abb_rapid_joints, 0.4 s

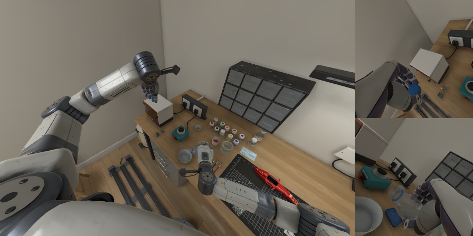R joints 40 24 -92 105 -34 -72 93, 500 24 96, 56 11 -82, 80 18 57, 47, tips 17 12 125, 20 74 126, 3 74 126, -13 73 121, -27 66 109. L joints 69 53 -53 114 47 -109 77, 550 299 366, 0 0 -100, -82 -58 0, 20, tips 14 -30 124, 20 -64 125, 3 -67 124, -12 -61 122, -27 -62 109. Torso joints 763. Base. Head 20 45. Camera 126 27 717, 66 24 -71, 34 -94 0
T_ROB_R: MoveAbsJ [39.7,23.8,-92.0,104.7,-34.1,-72.0,92.5], vmax, fine, tool0;
T_ROB_R: g_MoveTo 47.4;
T_ROB_R: Set_thumb [17.2,11.6,124.5];
T_ROB_R: Set_index [20.4,74.1,125.7];
T_ROB_R: Set_middle [3.4,74.0,125.8];
T_ROB_R: Set_ring [-12.9,72.7,121.4];
T_ROB_R: Set_little [-27.4,65.7,109.2];
T_ROB_L: MoveAbsJ [69.0,52.9,-53.0,114.3,46.9,-109.3,77.0], vmax, fine, tool0;
T_ROB_L: g_MoveTo 20.2;
T_ROB_L: Set_thumb [13.5,-30.0,124.0];
T_ROB_L: Set_index [20.5,-63.9,125.2];
T_ROB_L: Set_middle [3.3,-66.5,124.4];
T_ROB_L: Set_ring [-12.4,-60.5,121.7];
T_ROB_L: Set_little [-27.4,-62.5,109.3];
Set_torso [763.3];
Set_base [0.0,0.0,0.0];
Set_head [20.0,45.1];

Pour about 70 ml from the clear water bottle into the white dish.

T_ROB_R: MoveAbsJ [39.9,19.7,-94.5,100.0,-36.9,-76.3,85.3], vmax, fine, tool0;
T_ROB_R: g_MoveTo 32.7;
T_ROB_R: Set_thumb [18.6,51.9,113.4];
T_ROB_R: Set_index [20.1,50.4,119.4];
T_ROB_R: Set_middle [4.4,61.0,122.2];
T_ROB_R: Set_ring [-12.6,69.0,120.6];
T_ROB_R: Set_little [-27.3,65.6,109.2];
T_ROB_L: MoveAbsJ [69.0,52.9,-53.0,114.3,46.9,-109.4,77.1], vmax, fine, tool0;
T_ROB_L: g_MoveTo 5.4;
T_ROB_L: Set_thumb [17.6,-60.0,111.9];
T_ROB_L: Set_index [19.8,-45.2,118.4];
T_ROB_L: Set_middle [4.3,-53.3,119.0];
T_ROB_L: Set_ring [-12.4,-61.1,121.7];
Set_base [0.1,0.0,0.0];
